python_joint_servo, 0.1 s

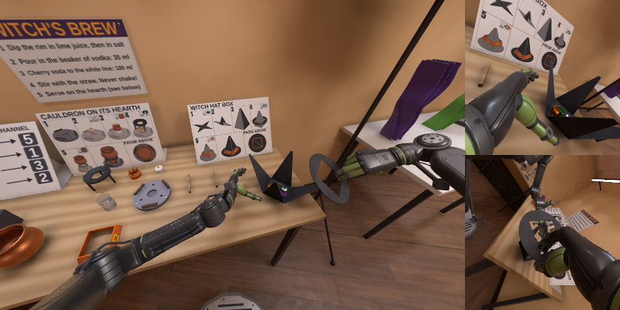R joints 54 72 -51 66 140 -93 -115, 443 -414 162, 28 41 -87, -22 91 36, 27, tips 15 26 124, 23 68 125, 6 68 125, -10 43 56, -22 42 51. L joints 34 20 -66 103 -11 -42 129, 495 -105 78, 26 -89 -39, -96 -28 0, 96, tips 14 27 114, 21 -121 114, 4 -123 115, -13 -123 111, -28 -117 93. Torso joints 450. Base. Head -3 41. Camera 107 -7 577, 75 -4 -66, -5 -100 0
right.servo_j([0.946, 1.264, -0.889, 1.160, 2.448, -1.623, -2.005])
right.gripper.move(0.027)
right.move_thumb(0.015, 0.026, 0.124)
right.move_index(0.023, 0.068, 0.125)
right.move_middle(0.006, 0.068, 0.125)
right.move_ring(-0.010, 0.043, 0.056)
right.move_little(-0.022, 0.042, 0.051)
left.servo_j([0.592, 0.345, -1.145, 1.804, -0.198, -0.738, 2.256])
left.gripper.move(0.096)
left.move_thumb(0.014, 0.027, 0.114)
left.move_index(0.021, -0.121, 0.114)
left.move_middle(0.004, -0.123, 0.115)
left.move_ring(-0.013, -0.123, 0.111)
left.move_little(-0.028, -0.117, 0.093)
torso.move(0.450)
base.move(0.000, 0.000, 0.000)
head.move(-0.049, 0.721)

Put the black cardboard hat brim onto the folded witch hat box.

right.gripper.move(0.012)
right.move_thumb(0.014, 0.034, 0.123)
right.move_index(0.023, 0.064, 0.124)
right.move_middle(0.007, 0.065, 0.124)
right.move_ring(-0.011, 0.042, 0.057)
left.move_thumb(0.015, 0.028, 0.113)
left.move_little(-0.029, -0.119, 0.090)
